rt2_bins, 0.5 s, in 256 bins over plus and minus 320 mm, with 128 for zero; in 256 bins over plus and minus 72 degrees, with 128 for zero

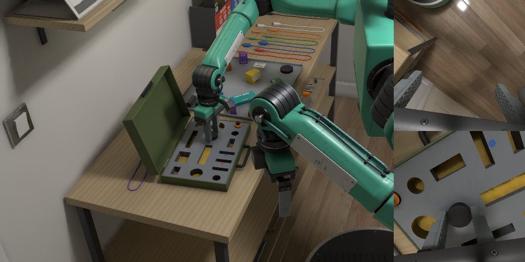R 578 -92 52, 0 0 -100, 44 90 0, 35. L 342 491 343, -1 0 -100, -30 96 0, 110. Base. Camera 295 1333 1118, 19 -79 -59, -98 -16 -10

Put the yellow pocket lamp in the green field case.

0 128 126 137 128 128 128 140 128 128 128 128 128 128 0 128 128 128
